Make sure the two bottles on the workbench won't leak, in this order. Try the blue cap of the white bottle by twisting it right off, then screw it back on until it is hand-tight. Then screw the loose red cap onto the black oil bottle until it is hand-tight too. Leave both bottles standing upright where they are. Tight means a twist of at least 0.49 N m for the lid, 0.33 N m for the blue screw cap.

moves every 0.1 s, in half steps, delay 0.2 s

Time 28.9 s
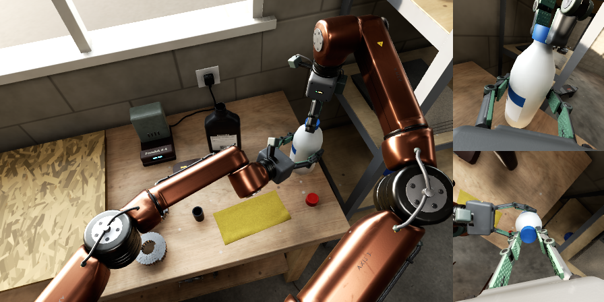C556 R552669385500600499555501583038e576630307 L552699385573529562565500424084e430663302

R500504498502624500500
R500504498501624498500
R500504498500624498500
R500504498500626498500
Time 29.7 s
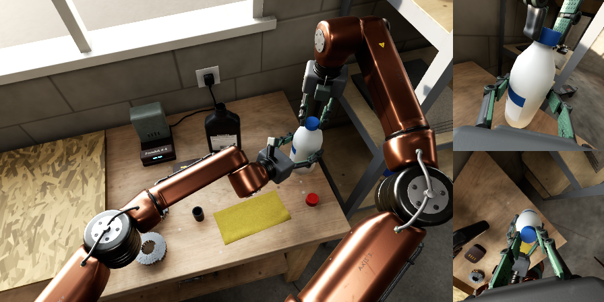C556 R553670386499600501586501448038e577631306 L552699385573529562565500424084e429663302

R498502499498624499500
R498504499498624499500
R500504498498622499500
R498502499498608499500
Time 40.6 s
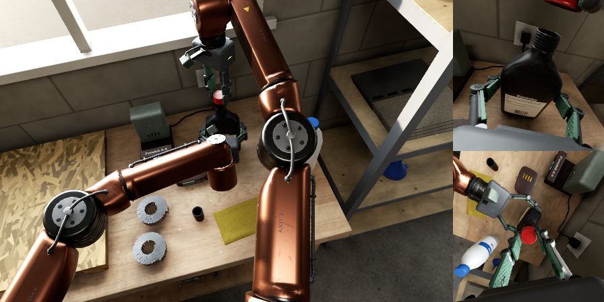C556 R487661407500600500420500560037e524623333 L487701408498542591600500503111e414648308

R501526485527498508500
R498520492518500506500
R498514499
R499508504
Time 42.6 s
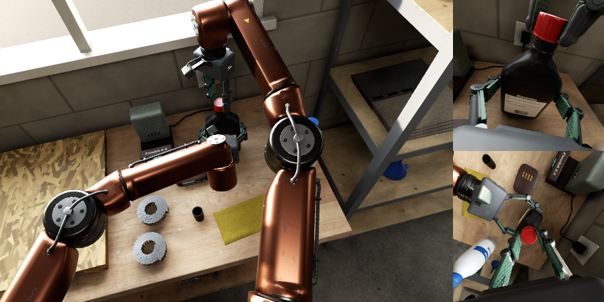C556 R486669407500600500420500560037e526627333 L487701408498542591600500503111e414648308

R500514500500502500500
R500508500500520500500
R498504500500542500500
R498504500500574502500
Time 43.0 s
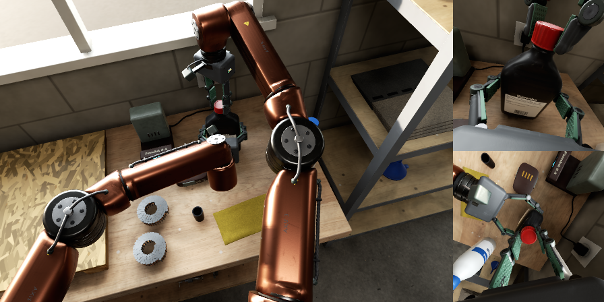C556 R486671407500600500421500562037e527628334 L487701408498542591600500503111e414648308

R498504500500598502500
R498504500500616500500
R499504502500622502500
R499504502500624502500
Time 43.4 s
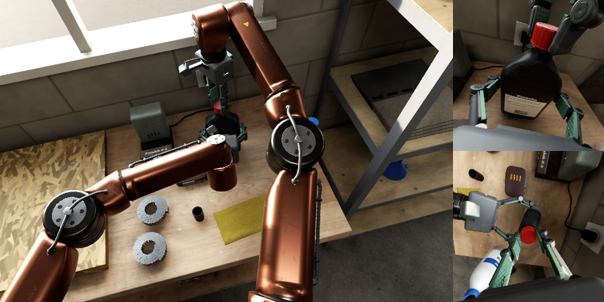C556 R486672407500600500460500592037e527628334 L487701408498541591600500502111e414648308

R499504502500624502500
R499504502500624500500
R500504502500624500500
R500504502500624502500
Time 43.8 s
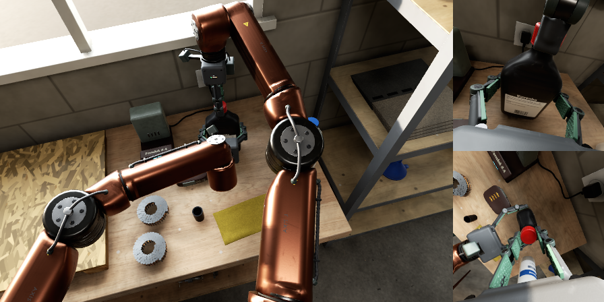C556 R486672407500600500530500595037e527628334 L487701408498542591600500502111e414648308

R500504500500626502500
R500504502500626500500
R500504502500624500500
R500504502500624500500
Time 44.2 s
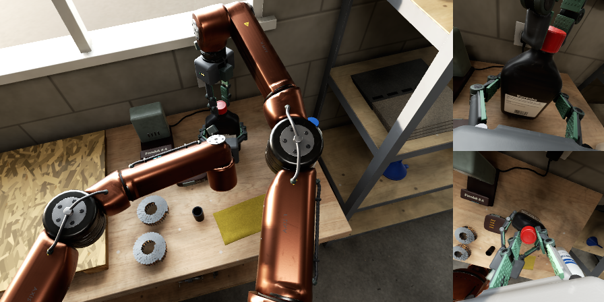C556 R486672407500600500585500552037e527628334 L487701408498541591600500502111e414648308

R500504500500624500500
R500504500500624500500
R500504500500624500500
R500504500500624500500
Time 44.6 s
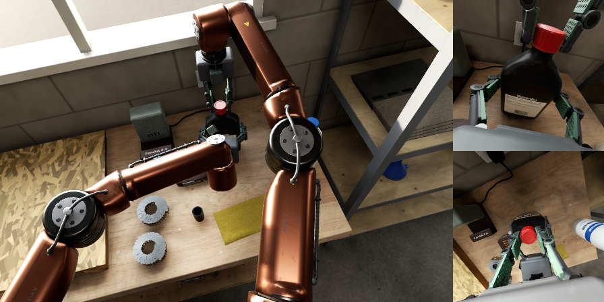C556 R487672407500600500600500492037e527628334 L487701408498542591600500502111e414648308

R500504500500626500500
R500504500500626500500
R500504500500624500500
R500504498500624500500
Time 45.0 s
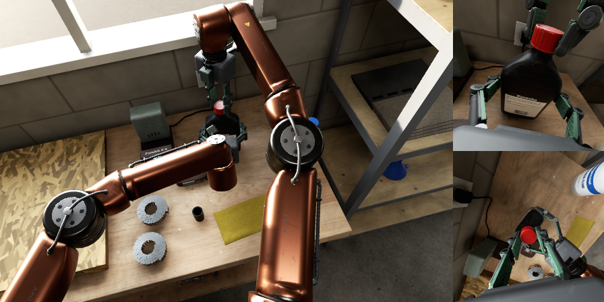C556 R487672407500600500563500422037e527628333 L487701408498542591600500502111e414648308

R500504498500624500500
R500504498500624500500
R500504500500622500500
R500504500500610500500
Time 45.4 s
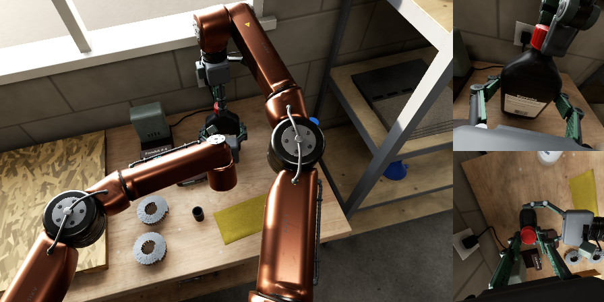C556 R487672407500600500497500400037e528628333 L487701408498541591600500503111e414648308

R500504500500592500500
R500504500500572500500 L500500500500498500500
R500504500500554500500
R500504500500536500500
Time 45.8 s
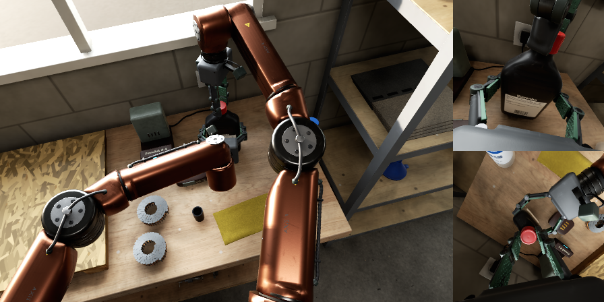C556 R487672407500600500450500414037e528628333 L487701408499541591600500501111e413648308

R500504500500522500500
hold
hold
hold
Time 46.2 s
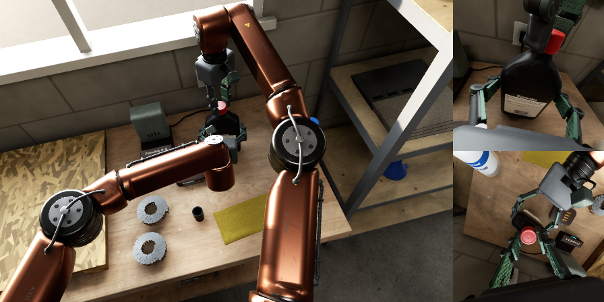C556 R487672407500600500437500423037e528628333 L487701408501541591600500499111e412648309

R498504500500510500520 L500500500500492500523
hold
hold
hold
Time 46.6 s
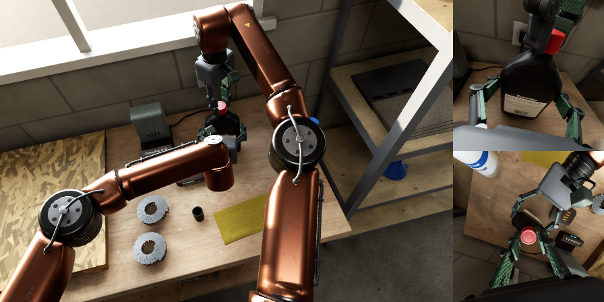C556 R487672407500600500435500424039e528628333 L487701408500541591600500500116e413648308

hold
R500498500
R500494500 L499498494500500500503
R502484500 L501492485
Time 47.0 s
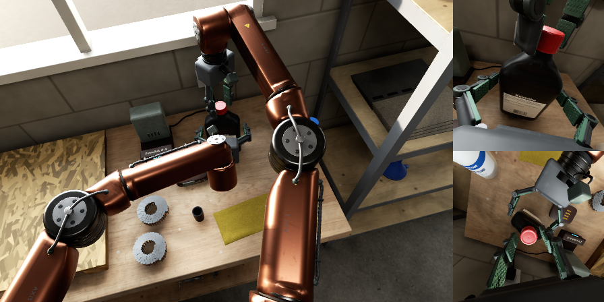C556 R487673407500600500433500426058e528628333 L487701408498541591600500503134e414648308

R505468497502500501500 L500482465
R513448493506500501500 L502470440
R530428487515500502500 L501458413
R547412480523500503500 L504444392
